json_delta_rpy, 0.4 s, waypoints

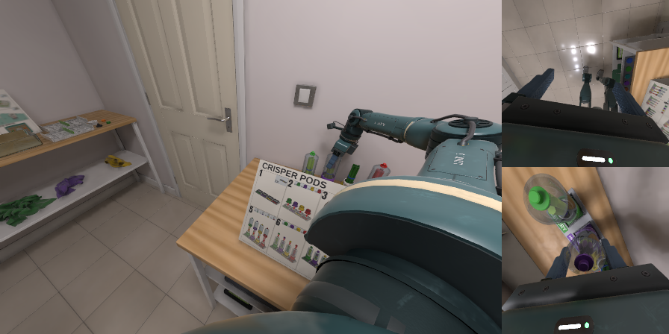R 316 -721 160, 19 2 -98, 11 -99 0, 58. L 473 236 385, 0 0 -100, 0 -100 0, 110. Base. Head -41 36. Camera 96 -58 569, 61 -53 -59, -66 -75 0

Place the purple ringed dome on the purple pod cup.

{"right": {"position": {"x": -0.7, "y": -0.5, "z": -13.4}, "rotation": {"roll": -0.1, "pitch": 0.0, "yaw": 0.0}, "grip": 0.48}, "left": {"position": {"x": -0.1, "y": 0.2, "z": 0.0}}, "head": {"pan": -0.1, "tilt": 0.0}}
